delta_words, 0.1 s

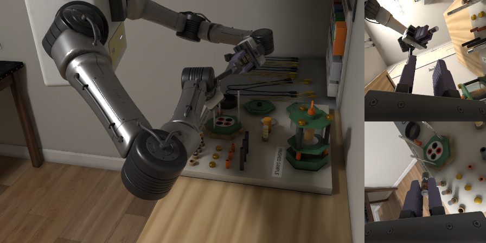R 51 507 1052, 20 62 76, 62 52 -59, 13. L 152 476 1211, -58 15 -80, 50 84 -20, 30. Base. Camera 728, -3 48 88, 100 6 0

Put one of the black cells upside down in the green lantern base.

R right 23 up 23 away 19 tipaway 20 cw 12 close 12 L right 2 up 3 near 28 tipnear 7 ccw 2 tipleft 7 B500500500
